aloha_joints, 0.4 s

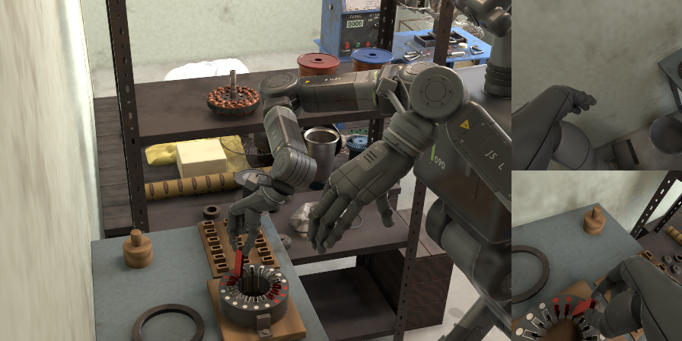R joints 76 41 -90 117 44 -97 147, 460 -162 122, 24 29 -93, 46 -88 -16, 5, tips 15 33 124, 16 60 125, 6 45 63, -10 43 56, -22 42 51. L joints 105 55 -62 113 82 -103 54, 424 239 431, 0 0 -100, -100 0 0, 96, tips 15 12 123, 21 -106 124, 4 -106 125, -13 -107 122, -28 -104 102. Torso joints 350. Camera 806 901 964, -29 -81 -50, -94 34 0
[1.831, 0.962, -1.090, 1.978, 1.422, -1.796, 0.945, 1.00, 0.015, 0.012, 0.123, 0.021, -0.106, 0.124, 0.004, -0.106, 0.125, -0.013, -0.107, 0.122, -0.028, -0.104, 0.102, 1.326, 0.716, -1.573, 2.050, 0.770, -1.699, 2.557, 0.05, 0.015, 0.033, 0.124, 0.016, 0.060, 0.125, 0.006, 0.045, 0.063, -0.010, 0.043, 0.056, -0.022, 0.042, 0.051, 0.350]

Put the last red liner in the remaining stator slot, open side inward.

[1.831, 0.962, -1.091, 1.977, 1.422, -1.795, 0.944, 1.00, 0.015, 0.012, 0.123, 0.021, -0.106, 0.124, 0.004, -0.106, 0.125, -0.013, -0.107, 0.122, -0.028, -0.104, 0.102, 1.335, 0.683, -1.578, 2.007, 0.806, -1.743, 2.528, 0.00, 0.015, 0.042, 0.121, 0.017, 0.052, 0.122, 0.006, 0.045, 0.063, -0.010, 0.043, 0.056, -0.021, 0.041, 0.052, 0.350]
